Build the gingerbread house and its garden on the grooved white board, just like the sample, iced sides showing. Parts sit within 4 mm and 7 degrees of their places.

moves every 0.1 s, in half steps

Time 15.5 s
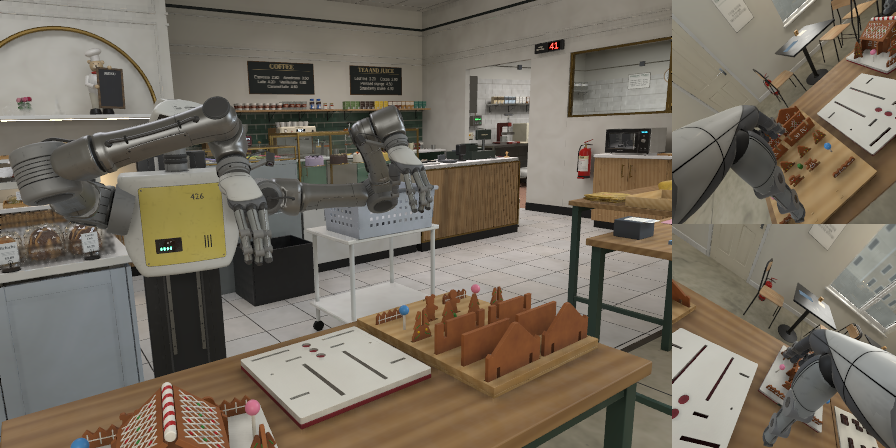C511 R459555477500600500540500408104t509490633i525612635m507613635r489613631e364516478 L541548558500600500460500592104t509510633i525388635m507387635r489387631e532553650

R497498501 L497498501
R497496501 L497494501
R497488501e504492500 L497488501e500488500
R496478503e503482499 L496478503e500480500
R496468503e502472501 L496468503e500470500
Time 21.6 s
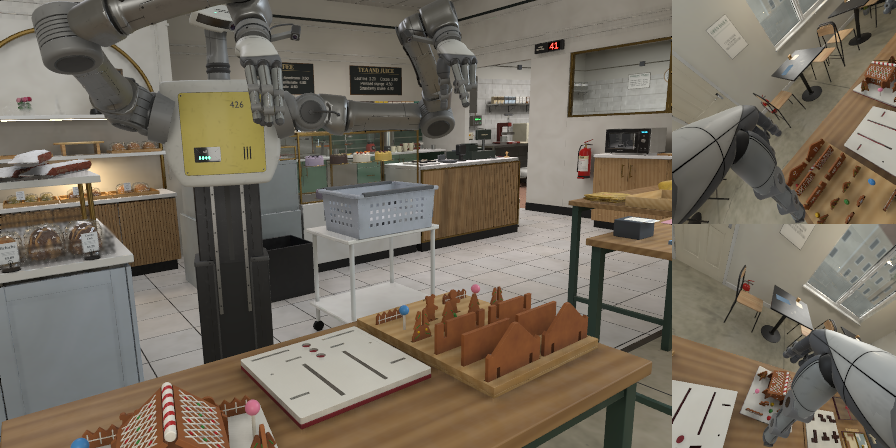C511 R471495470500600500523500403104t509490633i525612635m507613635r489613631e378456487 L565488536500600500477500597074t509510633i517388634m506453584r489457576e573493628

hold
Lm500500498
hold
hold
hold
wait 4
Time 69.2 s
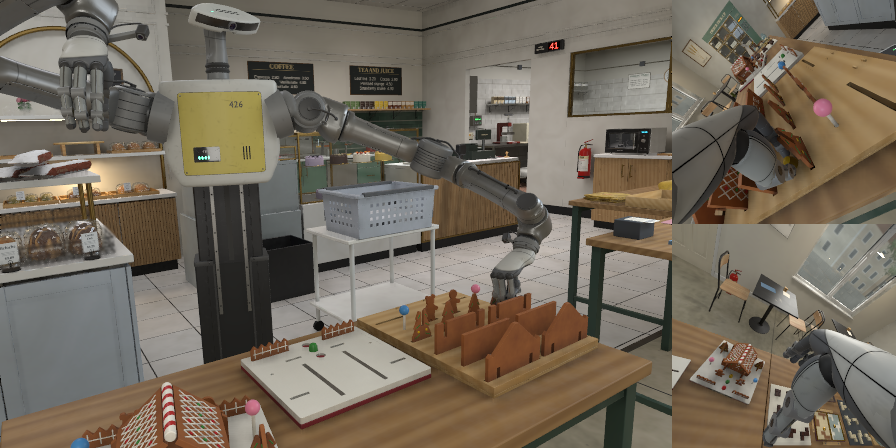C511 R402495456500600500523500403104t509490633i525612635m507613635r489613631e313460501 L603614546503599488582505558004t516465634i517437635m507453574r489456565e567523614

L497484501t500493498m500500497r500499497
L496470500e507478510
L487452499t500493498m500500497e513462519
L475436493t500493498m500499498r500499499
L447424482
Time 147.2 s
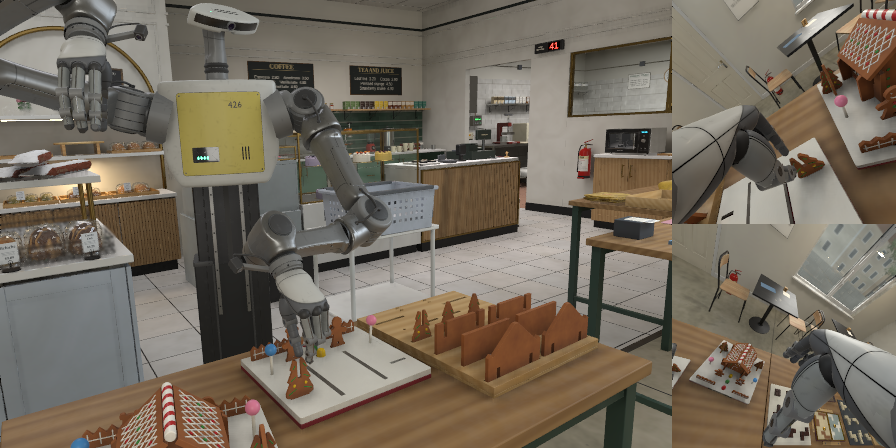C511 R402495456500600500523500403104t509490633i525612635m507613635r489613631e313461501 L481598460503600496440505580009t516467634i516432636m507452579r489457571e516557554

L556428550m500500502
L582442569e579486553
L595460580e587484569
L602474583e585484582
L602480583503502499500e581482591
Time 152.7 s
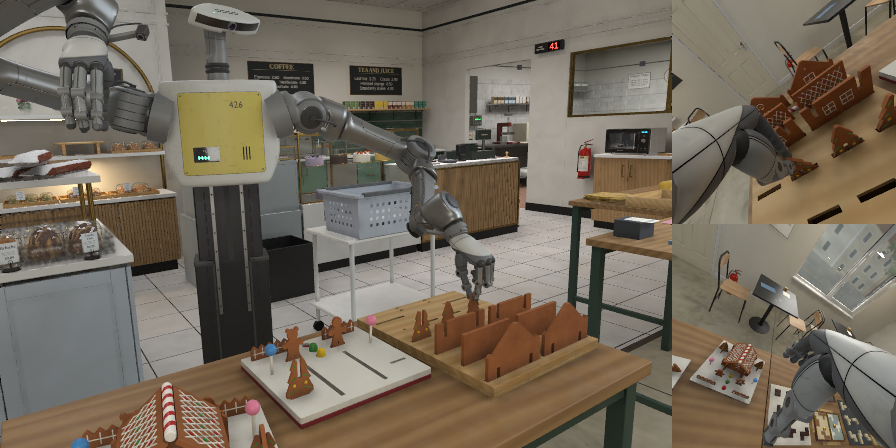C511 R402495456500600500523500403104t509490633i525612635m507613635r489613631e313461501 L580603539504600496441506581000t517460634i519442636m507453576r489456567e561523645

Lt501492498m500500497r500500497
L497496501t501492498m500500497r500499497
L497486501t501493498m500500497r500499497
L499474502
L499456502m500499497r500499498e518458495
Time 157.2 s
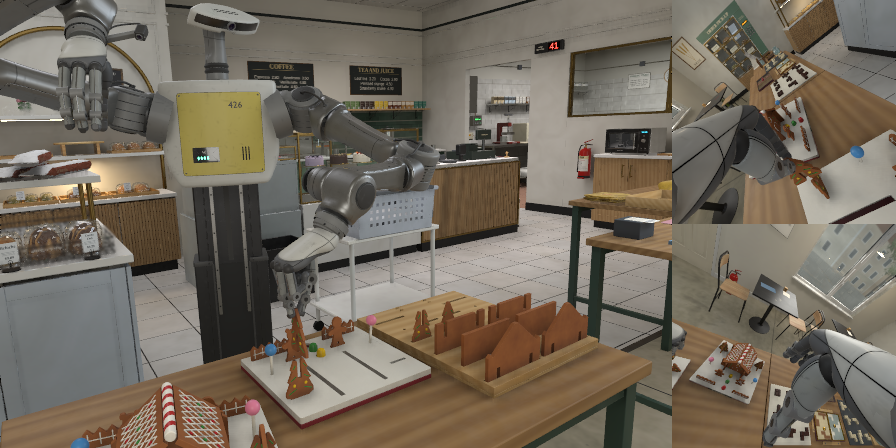C511 R402495456500600500523500403104t509490633i525612635m507613635r489613631e313461501 L478578457496600497582505557000t517460635i518443636m507452569r489455562e545523548

L504510497499496511500
L503514499500496509500
L500514500
L499520502
L498524504
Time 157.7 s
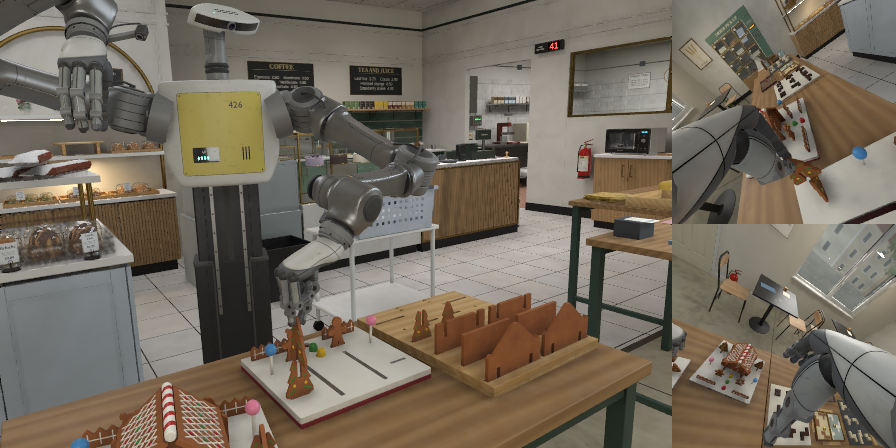C511 R402495456500600500523500403104t509490633i525612635m507613635r489613631e313461501 L479583457491600497580509559000t517460635i518443636m507452569r489455562e544526549

L498528504
L501528503
L501526503
L501522503
L498522504
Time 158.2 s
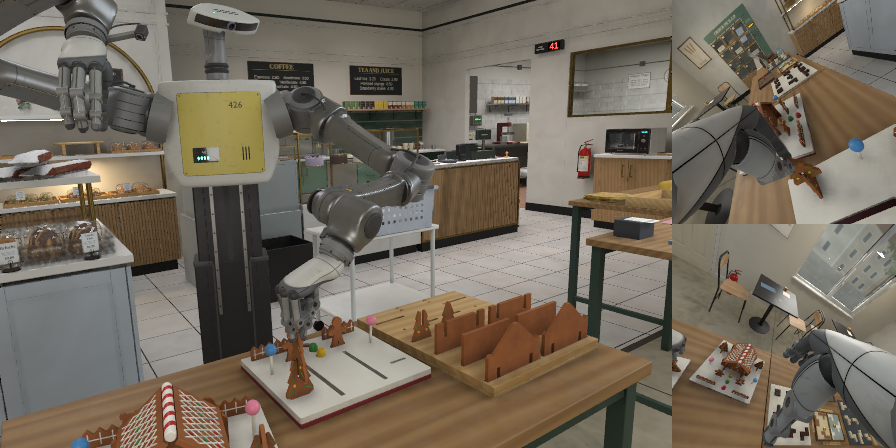C511 R402495456500600500523500403104t509490633i525612635m507613635r489613631e313461501 L479590457491600497580509559000t517460635i518443636m507452569r489455562e542530550

L498522504
L498524504498500499500
L501524503
L501524503
L499522502e490504493
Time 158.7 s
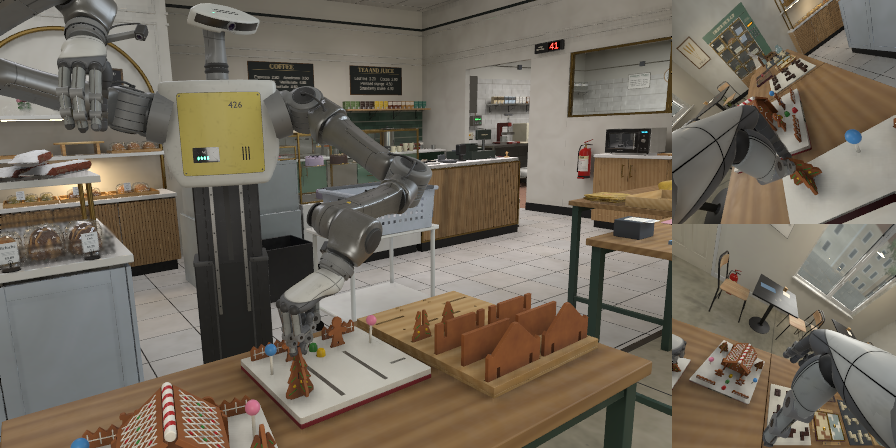C511 R402495456500600500523500403104t509490633i525612635m507613635r489613631e313461501 L479597457491600497580509559000t517460635i518443636m507452569r489455562e540533550

L498514504
L499506502
L501506503
hold
hold
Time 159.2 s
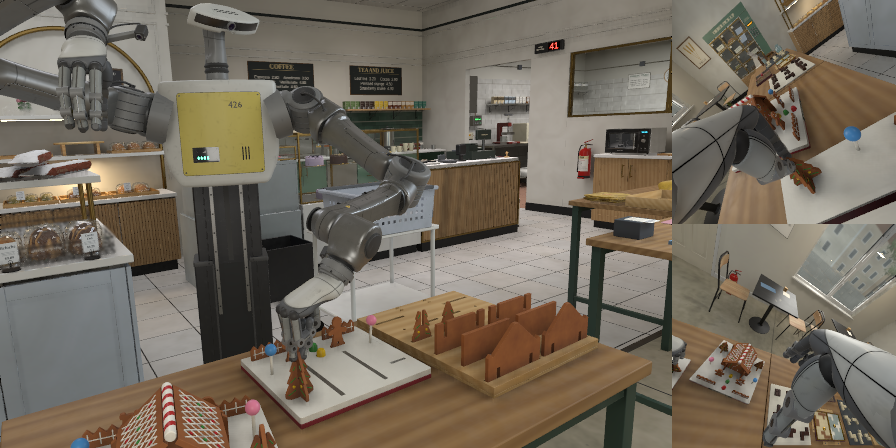C511 R402495456500600500523500403104t509490633i525612635m507613635r489613631e313461501 L478598457491600496580509559000t517460635i518442636m507452569r489455562e540533550

Lt502494498i501505498
Lt500498499i500502499
Lt500501500i500499500
L500504504
Lt500501500i500498500
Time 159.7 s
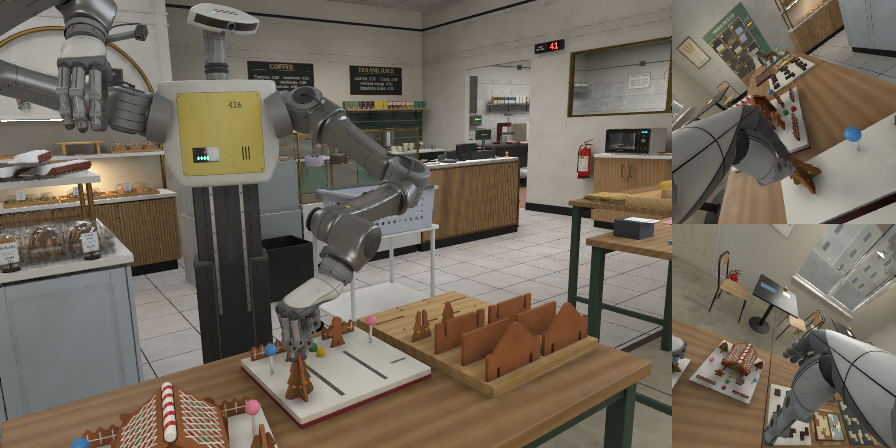C511 R402495456500600500523500403104t509490633i525612635m507613635r489613631e313461501 L478598457491600496580509559000t517461634i518443636m507452569r489455562e540533550

Lt500501500i500497500
Lt499503500i499495500
Lt499507500i498488499m500501503r500501503
Lt498511500i498486497m500501506r500501506
Lt498512501i499488498m500501508r500501506
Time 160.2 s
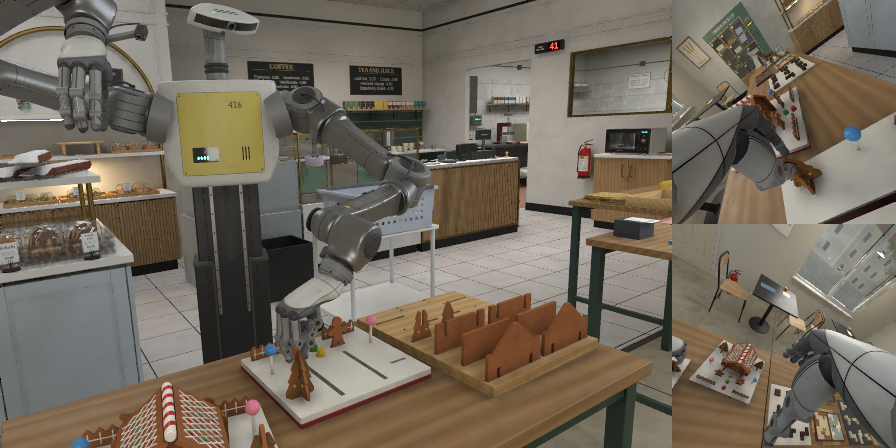C511 R402495456500600500523500403104t509490633i525612635m507613635r489613631e313461501 L478599457491600496580509559007t516465633i517432634m507453574r489456566e540533550

Lt498511501i499496500r500501505
Lt498509501i500502501m499501504r500501504
Lm499500502
Lt499507501m500500502
hold
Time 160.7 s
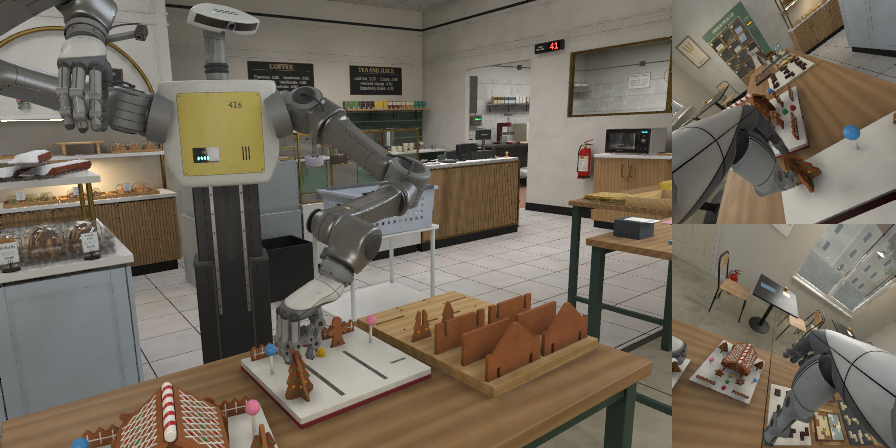C511 R402495456500600500523500403104t509490633i525612635m507613635r489613631e313461501 L478599457491600497580509559017t514475634i516431635m507453579r489457571e540533550

Lt501496500
Lt501492500
Lt501492500
hold
hold
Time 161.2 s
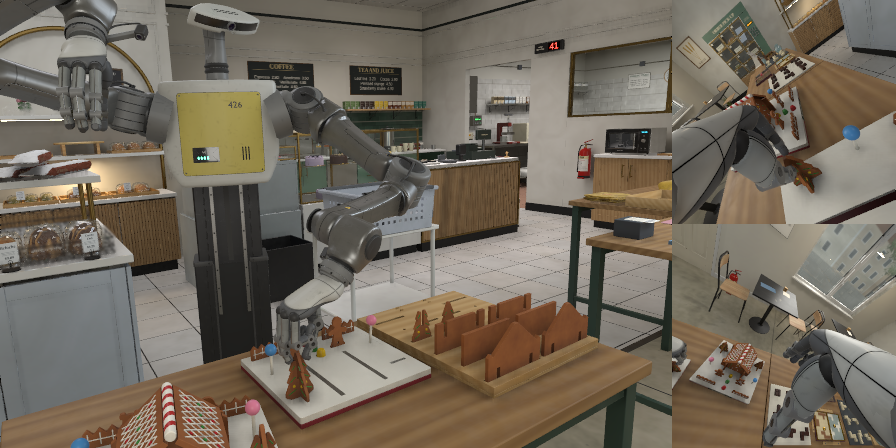C511 R402495456500600500523500403104t509490633i525612635m507613635r489613631e313461501 L478599457491600496580509559009t516467634i517432635m507453580r489457571e540533550

Lt500499500
L501488503
L502474505
L509454509
L518440517500496500500
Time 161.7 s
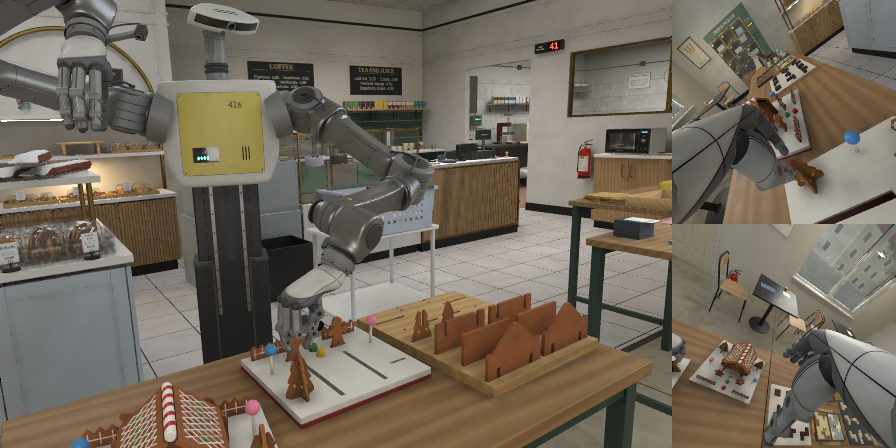C511 R402495456500600500523500403104t509490633i525612635m507613635r489613631e313461501 L480593458491600496580509559008t516467634i517432635m507453580r489457571e542531551

L545438541500482500500
L572448567501466498500
L589464584501448498500
L595476589501434498500
L595488589500426500500
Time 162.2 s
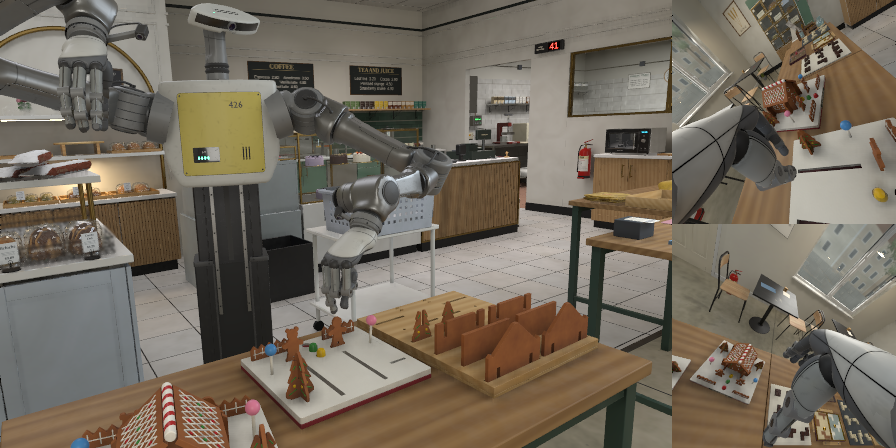C511 R402495457500600500523500403104t509490633i525612635m507613635r489613631e313461501 L500582476495600493548508587008t516467634i517432635m507453580r489457571e558529574

L594494588501424498500
L594502588503424499500
L594506588503424499500
L594510588504424497500
L594516586504424497500
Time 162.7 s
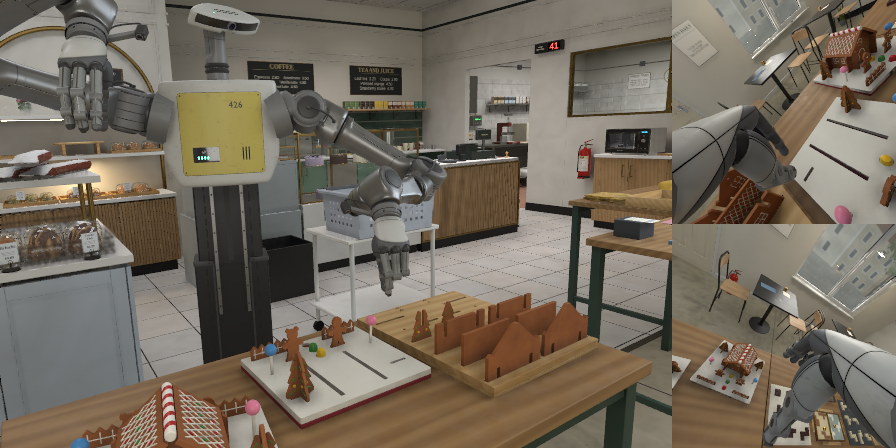C511 R402495456500600500523500403104t509490633i525612635m507613635r489613631e313461501 L525583499500600493482507598008t516467634i516432635m507453580r489457571e561537605

L594524586504428497500
L592534583504436497500
L576544569504454497500
L558550551503472499500
L532546530501486498500
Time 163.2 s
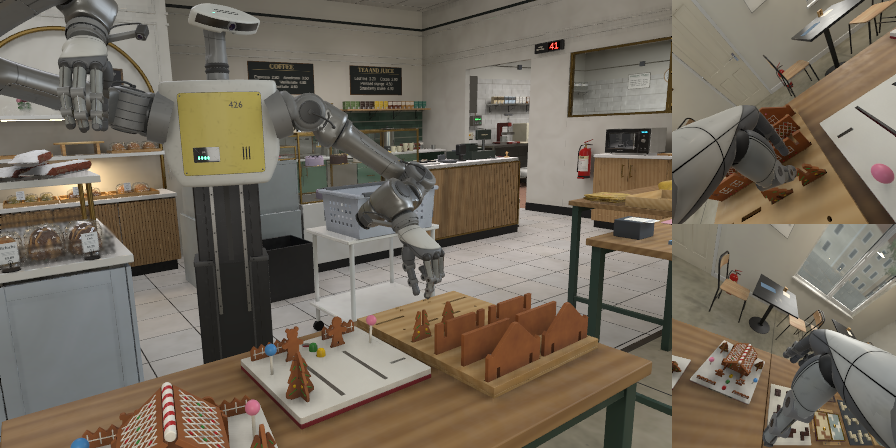C511 R402495456500600500523500403104t509490633i525612635m507613635r489613631e313461501 L545593516502600495443505582008t516467634i516432635m507453580r489457571e556542624

L514536513
L503526504
L499514502
L499506502
hold
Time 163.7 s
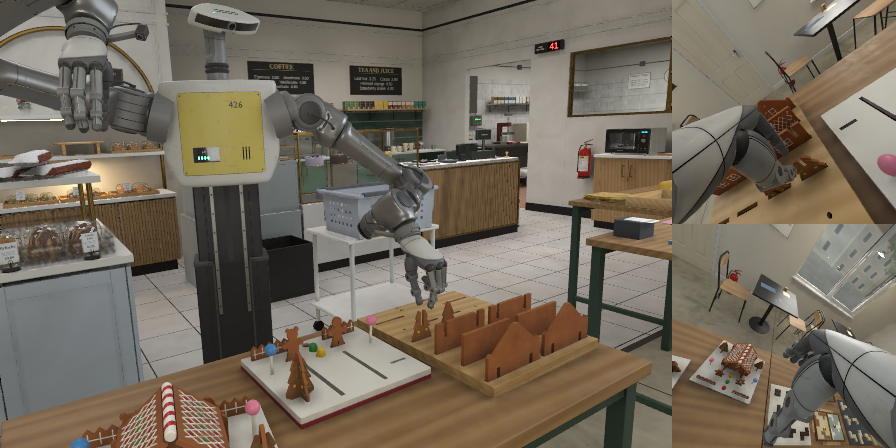C511 R402495456500600500523500403104t509490633i525612635m507613635r489613631e313461501 L546598517503600496442505581008t516467634i517432635m507453580r489457571e554545626

hold
hold
hold
hold
L496498500
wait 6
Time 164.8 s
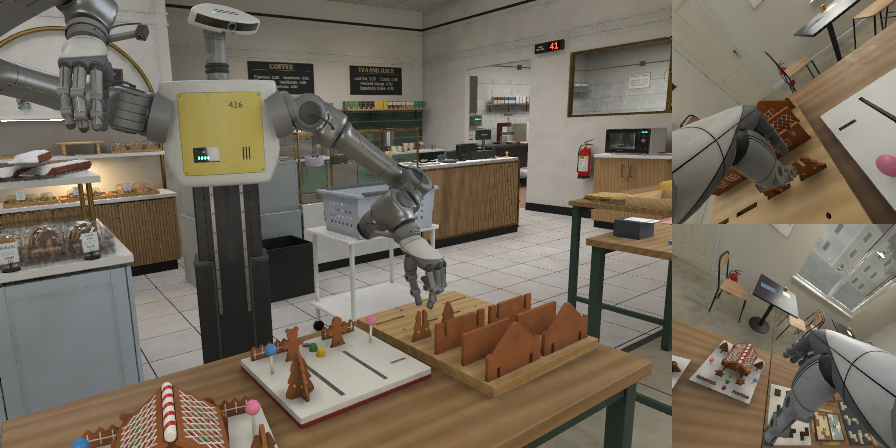C511 R402495456500600500523500403104t509490633i525612635m507613635r489613631e313461501 L546598517503600496442505581008t516467634i517432635m507453580r489457571e554545625

L499506502502500501500
L501516503
L502526501
L500532500
L500534500
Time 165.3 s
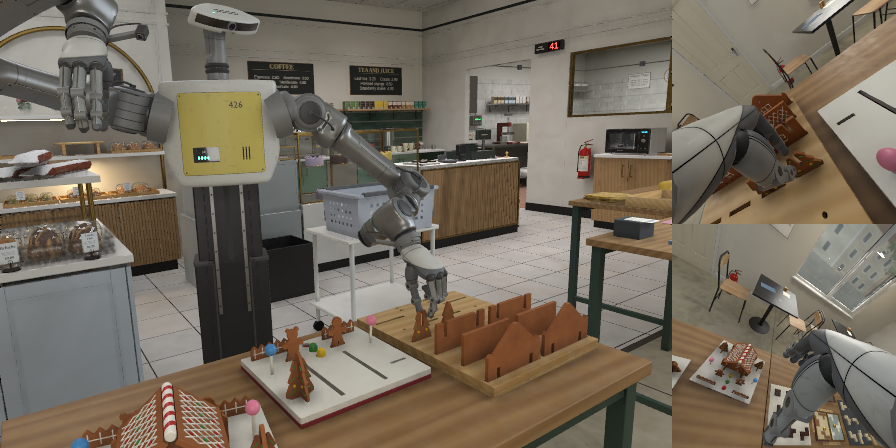C511 R402495456500600500523500403104t509490633i525612635m507613635r489613631e313461501 L546604516503600497442504581008t516467634i517432635m507453580r489457571e552547625

L499532502
L499522502
L499512502t500498500
Lt501495500i501504500
hold
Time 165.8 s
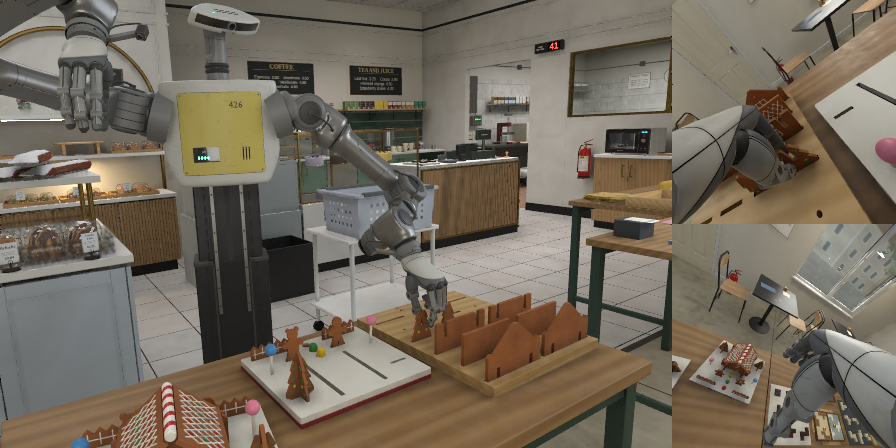C511 R402495456500600500523500403104t509490633i525612635m507613635r489613631e313461501 L546609516503600496442504581004t516464634i517434635m507453580r489457571e550550625

Lt501495500i500504500
Lt501496500i500504500
Lt501496500i500504500
Lt501496500i501504500
Lt501496500i501504500
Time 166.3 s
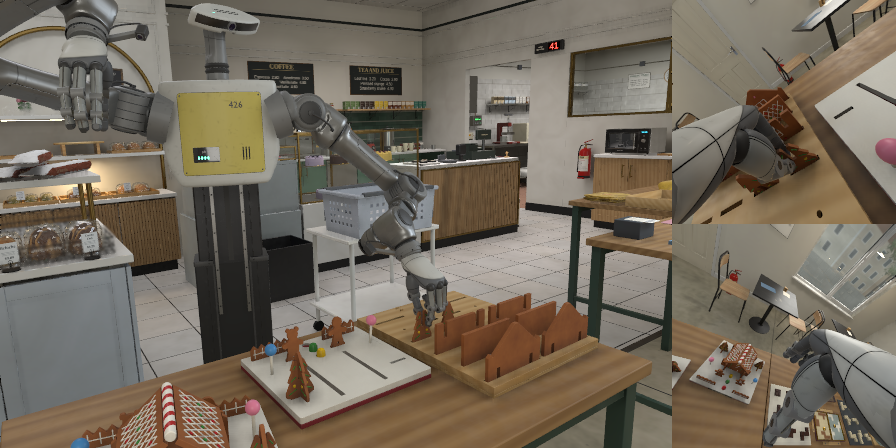C511 R402495456500600500523500403104t509490633i525612635m507613635r489613631e313461501 L546609516503600496442505581000t517458635i518438636m507453580r489457571e550550625

Lt500498499i500502499
Lt501494497i501507497m500500498r500499498
Lt501492497i501508497m500500496r500500497
Lt501492498r500500497
Lt501492498m500500497r500500497
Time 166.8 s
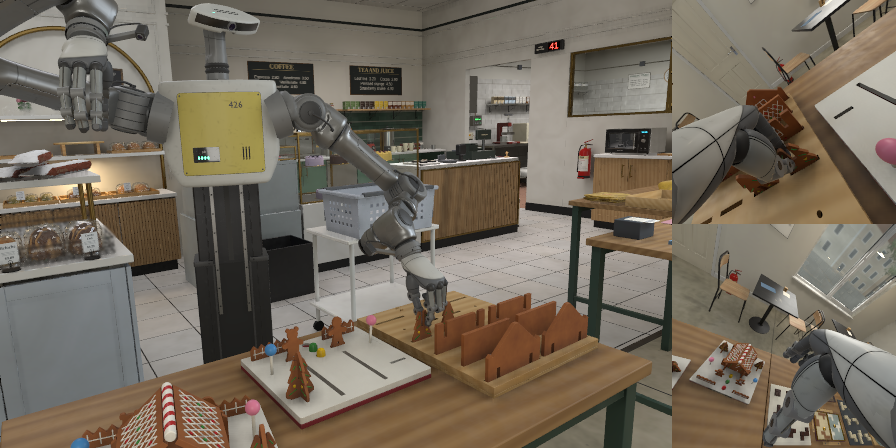C511 R402495456500600500523500403104t509490633i525612635m507613635r489613631e313461501 L546609516503600496442504581000t517458634i518440635m507453576r489456568e550550625

Lt500493498m500500497r500500497
Lt500493497m500500497r500500497
L499496502t500493497m500500497r500499497
L499488502t500493498m500500497r500499497
L499478502
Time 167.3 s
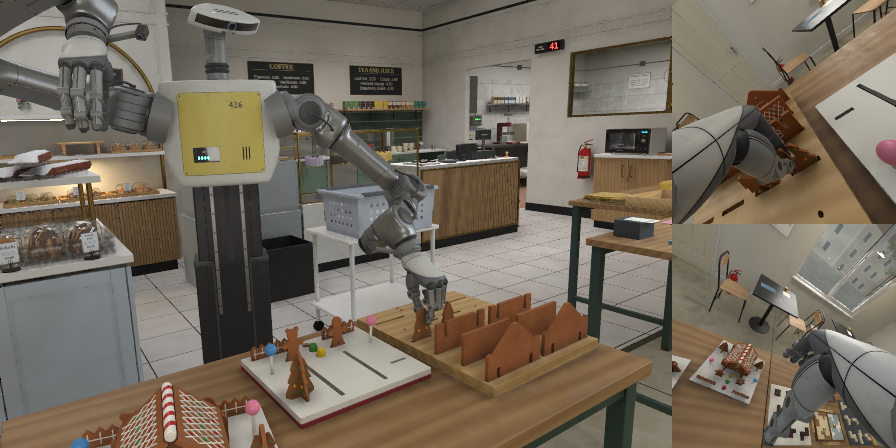C511 R402495456500600500523500403104t509490633i525612635m507613635r489613631e313461501 L546607516503600496442505581000t517458634i518440635m507453572r489455563e550550625

L497462501t500493498m500500497r500499497e518480491
L495446497501500498500
L483430479504500495500
L469422459506500492500m500499498r500499499
L450434432507502490500
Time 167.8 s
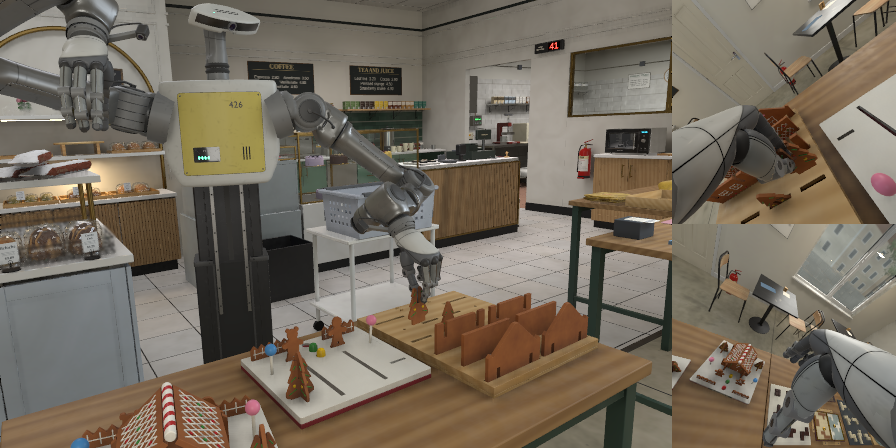C511 R402495457500600500523500403104t509490633i525612635m507613635r489613631e313461501 L543593512506600498442505581000t517458634i518440635m507453569r489454560e554546618

L438458416508502488500
L432492409509502486500
L436518415507502486500e454528381
L455538441504502491500
L475546468503500495500
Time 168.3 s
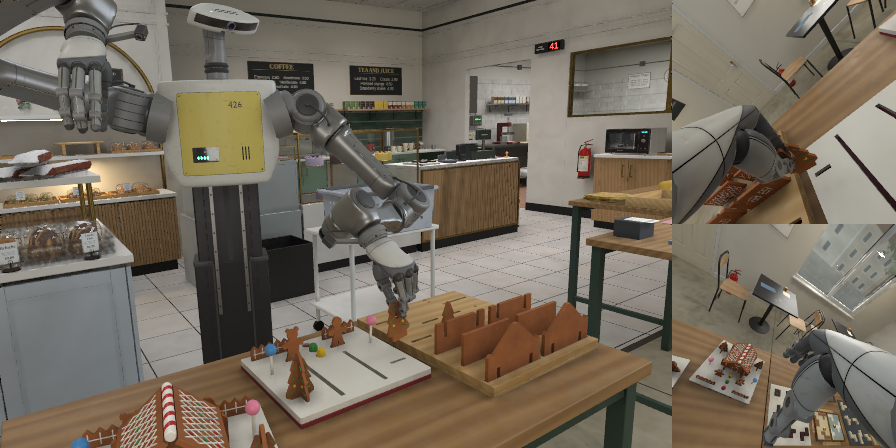C511 R402495456500600501523501403104t509490633i525612635m507613635r489613631e313461501 L528594490517598505444505582000t517458634i518440635m507452568r489454560e546553589

L489542490
L496530500
L501520503
L501512503
L499506502
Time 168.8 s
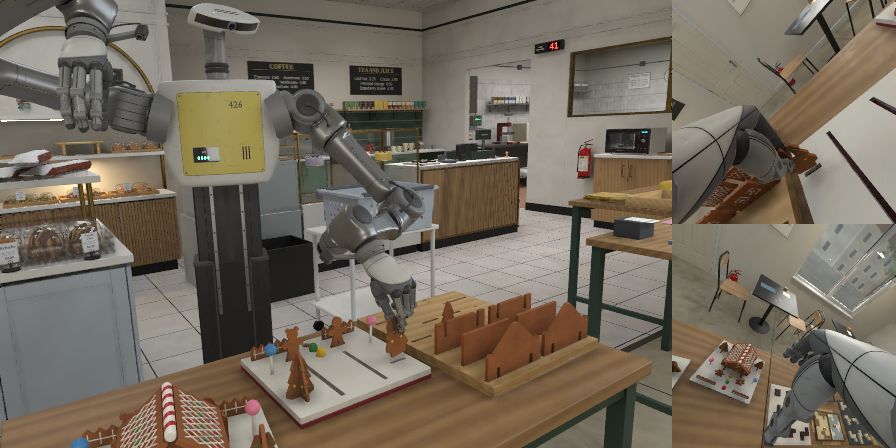C511 R402495456500600500523500403104t509490633i525612635m507613635r489613631e313461501 L527601489518598505444506582000t517458634i518440635m507452568r489454560e542556588

hold
hold
hold
hold
hold
L501498503
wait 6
L501504503497502501500
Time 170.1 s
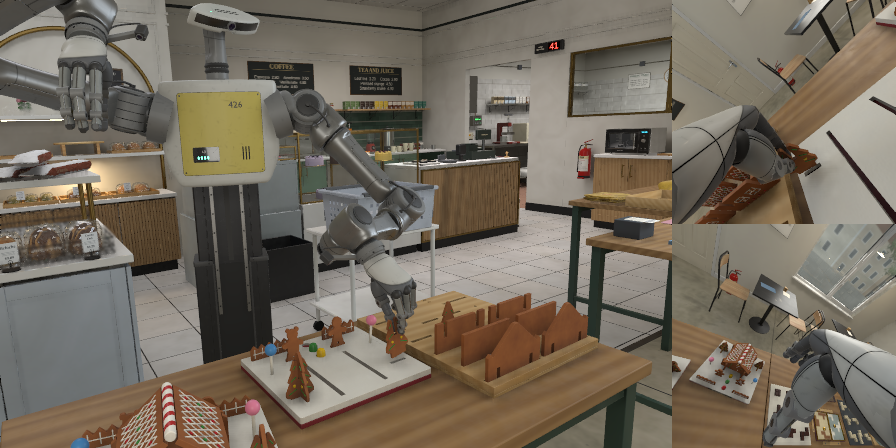C511 R402495456500600500523500403104t509490633i525612635m507613635r489613631e313461501 L527601489518598505444506582000t517458634i518440635m507452568r489454560e542556588

L502508505496504503500
L502510505496502503500
L501508503
L499508502
L497506501
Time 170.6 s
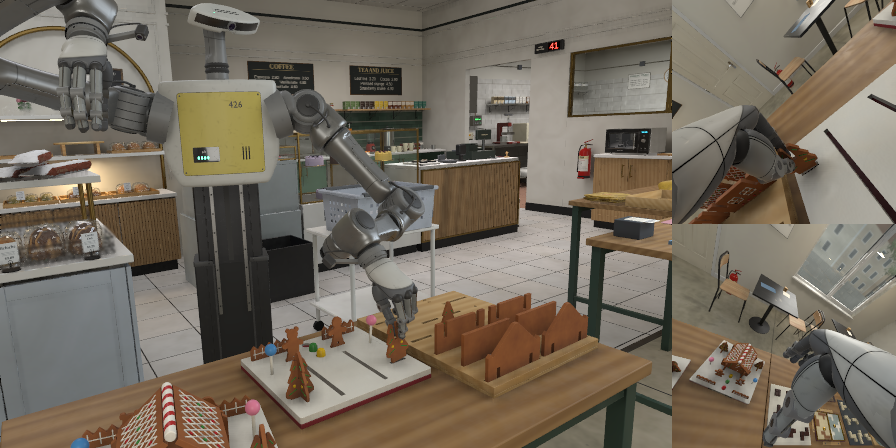C511 R402495456500600500523500403104t509490633i525612635m507613635r489613631e313461501 L528604489516599503445507583000t517458634i518440635m507452568r489454560e542557590

L497506501
L497504501
L501504503497500505500
L505506504494500508500
L509508509491500514500
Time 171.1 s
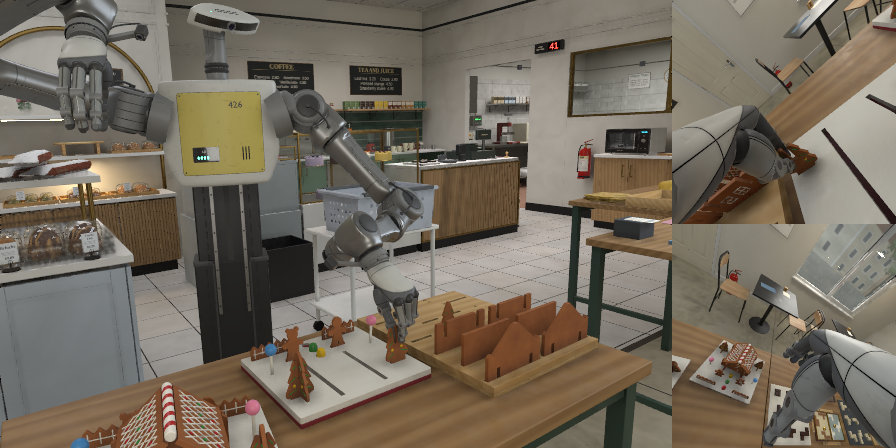C511 R402495456500600500523500403104t509490633i525612635m507613635r489613631e313461501 L528606489512599501444506583000t517458634i518440635m507452568r489454560e542557592

L511508510489500515500e513494528
L511508510489500515500e513494528
L510506507491500514500
hold
hold
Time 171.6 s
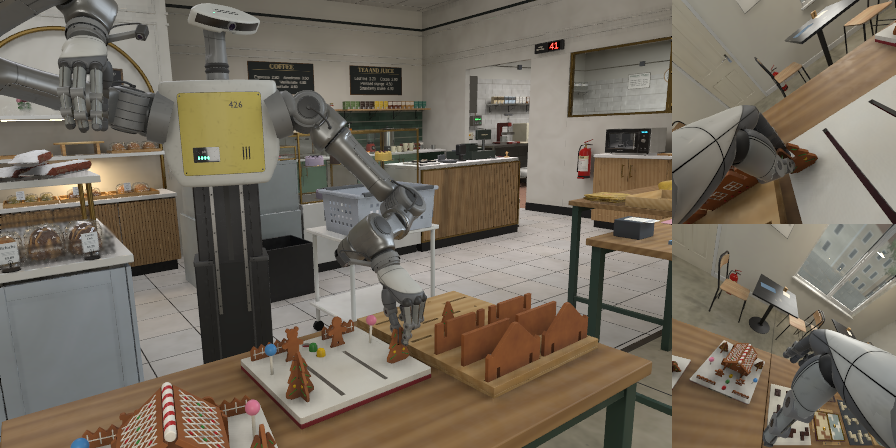C511 R402495456500600500523500403104t509490633i525612635m507613635r489613631e313461501 L530608490502600494444506582000t517458634i518440635m507452568r489454560e545556599

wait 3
L499500502
hold
hold
L499500502t501494498i501505498
Lt500498499i500502499
Lt500501500i500499500
hold
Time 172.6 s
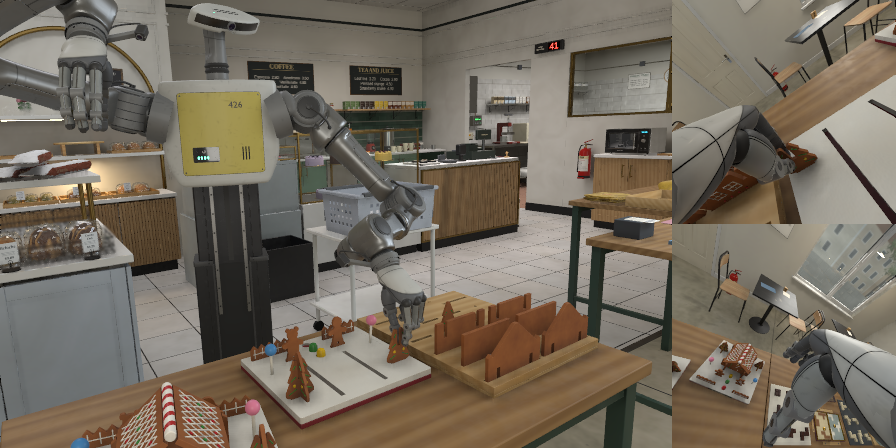C511 R402495456500600500523500403104t509490633i525612635m507613635r489613631e313461501 L530608490502600494444506582000t517459634i517439635m507452568r489454560e544557599

Lt500501500i500499500
Lt500501500i500499500
Lt499503500i499497500
Lt499506500i499494500m500500502r500501503
Lt499506500i499495500m500500505r500501506
Lm500503506r500501506
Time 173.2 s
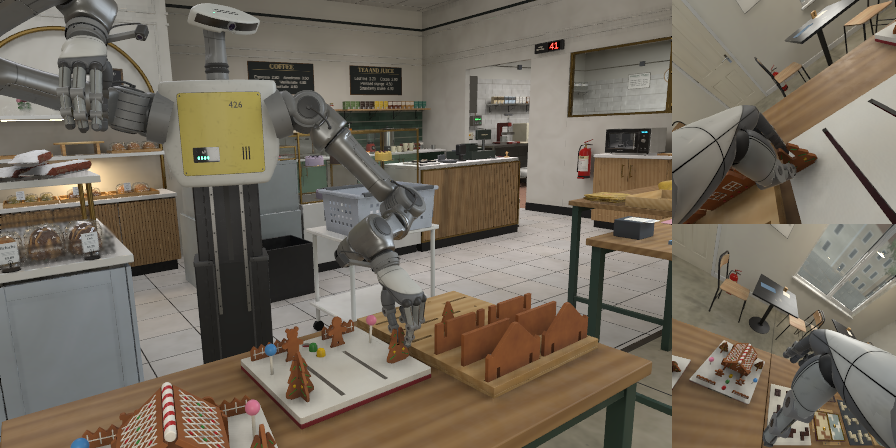C511 R402495456500600500523500403104t509490633i525612635m507613635r489613631e313461501 L530608490502600494444506582007t516465634i517433635m507452571r489455564e544557599

L499496502m499501507r500501506
L498488504m499499505r500501505
L498476504m500499504r500501504
L500460504
L501444507m500500502
